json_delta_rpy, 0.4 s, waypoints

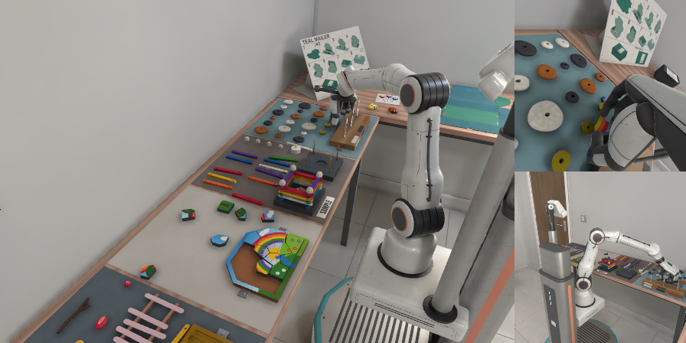R 475 -494 18, 7 -2 -100, 29 -95 4, 19, tips 24 38 155, 25 93 157, 9 62 99, -14 58 88, -30 57 79. Camera 87 960 787, 38 -73 -57, -89 -46 -1

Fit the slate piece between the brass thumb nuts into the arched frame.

{"arm": {"position": {"x": 9.5, "y": 65.8, "z": 25.0}, "rotation": {"roll": 0.5, "pitch": -0.6, "yaw": 13.1}, "grip": 0.08, "thumb": {"thumb_x": 0.5, "thumb_y": 4.4, "thumb_z": -1.0}, "index": {"index_x": 0.6, "index_y": -5.2, "index_z": -1.2}, "middle": {"middle_x": 0.0, "middle_y": 0.0, "middle_z": -3.5}, "ring": {"ring_x": -1.0, "ring_y": 1.0, "ring_z": -3.4}, "little": {"little_x": -0.1, "little_y": 0.0, "little_z": -2.3}}}
